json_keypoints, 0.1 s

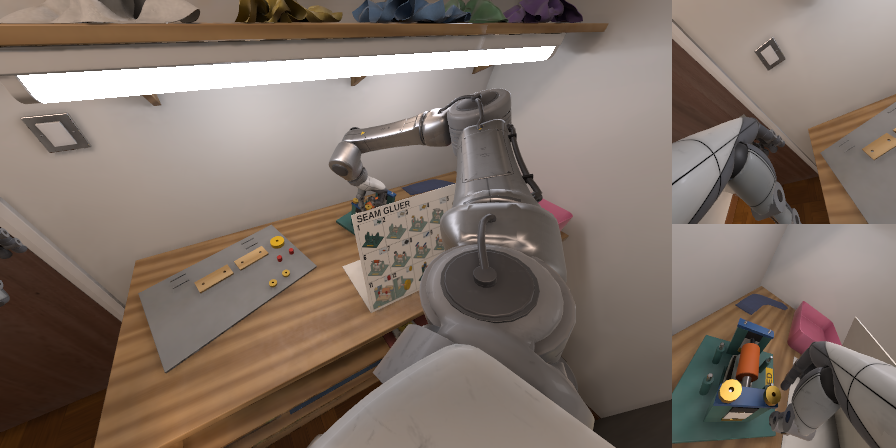R 510 -614 149, 0 0 -100, -45 -89 0, 19, tips 15 26 134, 16 76 136, 7 47 81, -11 44 71. L 634 150 361, 0 0 -100, -100 0 0, 104, tips 9 10 133, 25 -112 135, 6 -113 135, -11 -113 131. Base. Head -44 41. Camera 116 -61 654, 54 -53 -66, -70 -72 0
{"right": {"points": [510.5, -614.4, 268.7, 518.9, -596.5, 148.7, 501.4, -631.4, 148.6], "thumb": [14.6, 26.3, 134.2], "index": [16.0, 76.1, 136.1], "middle": [7.2, 47.1, 80.5], "ring": [-10.8, 43.5, 70.9]}, "left": {"points": [634.8, 149.7, 481.4, 572.6, 149.9, 361.5, 696.3, 150.0, 361.2], "thumb": [8.8, 10.0, 133.1], "index": [24.9, -112.4, 134.9], "middle": [6.5, -112.6, 135.3], "ring": [-11.3, -113.2, 131.3]}, "base": [0.0, 0.0, 0.000], "head": [-0.770, 0.714]}

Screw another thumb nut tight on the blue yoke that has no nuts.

{"right": {"points": [512.0, -615.7, 274.7, 520.2, -598.0, 154.8, 503.0, -632.5, 154.7], "thumb": [14.5, 26.2, 134.3], "index": [15.9, 75.9, 136.1], "middle": [7.1, 47.2, 80.7], "ring": [-10.9, 43.5, 71.0]}, "left": {"points": [635.0, 149.9, 481.2, 572.7, 150.1, 361.4, 696.4, 150.2, 361.0]}}
